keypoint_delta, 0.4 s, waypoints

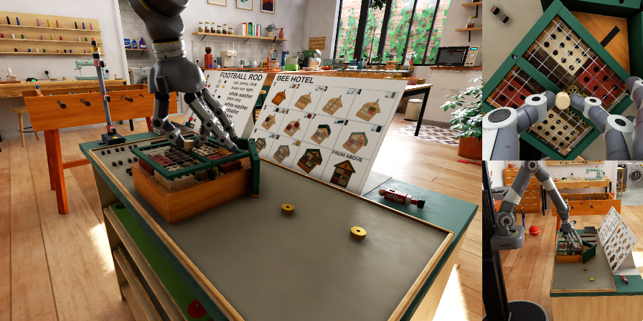R -119 167 559, 9 98 15, 98 -6 -19, 17, tips 0 -21 176, 30 96 176, 0 19 178, -30 107 171. Camera 309, 0 36 93, 100 0 0

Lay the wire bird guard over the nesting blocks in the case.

R500504499515499498485501504t500505498i500499501m500491497r500502499
